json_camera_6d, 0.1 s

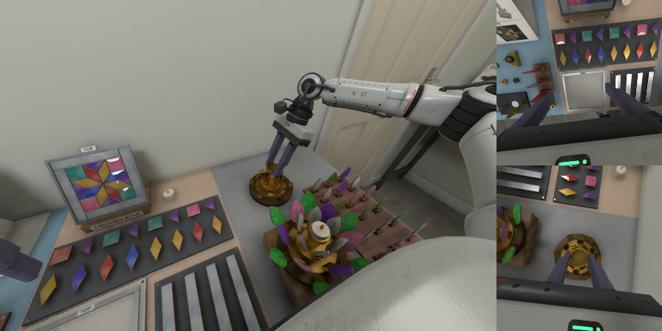R 86 5 560, -31 80 51, -40 -60 69, 44. L -366 164 205, 0 75 66, 90 -29 34, 128. Base. Camera 477, 0 -75 -66
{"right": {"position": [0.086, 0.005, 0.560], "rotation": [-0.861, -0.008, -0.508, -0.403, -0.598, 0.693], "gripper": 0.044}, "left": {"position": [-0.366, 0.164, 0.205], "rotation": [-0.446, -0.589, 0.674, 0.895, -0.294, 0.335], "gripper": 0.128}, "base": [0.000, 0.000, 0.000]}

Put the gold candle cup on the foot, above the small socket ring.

{"right": {"position": [0.087, 0.007, 0.562], "rotation": [-0.863, -0.008, -0.506, -0.401, -0.598, 0.694], "gripper": 0.031}, "left": {"position": [-0.366, 0.164, 0.205], "rotation": [-0.446, -0.589, 0.674, 0.895, -0.294, 0.335], "gripper": 0.128}, "base": [0.000, 0.000, 0.000]}
